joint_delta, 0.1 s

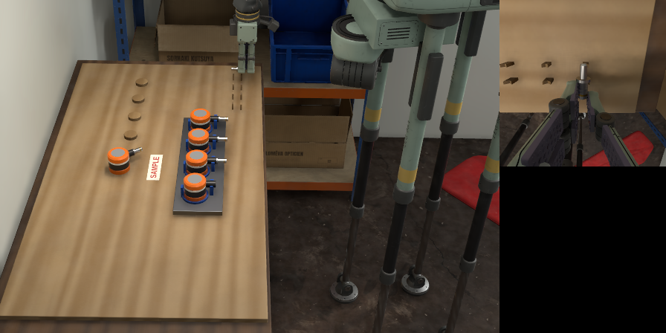R joints 116 96 -72 131 -74 99 -152, 448 -262 861, 0 0 -100, -19 -98 0, 9. Torso joints 575. Base. Camera 808 1553 1932, -16 -78 -61, -98 19 2

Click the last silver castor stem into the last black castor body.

R465531538522553498569491 B500500500
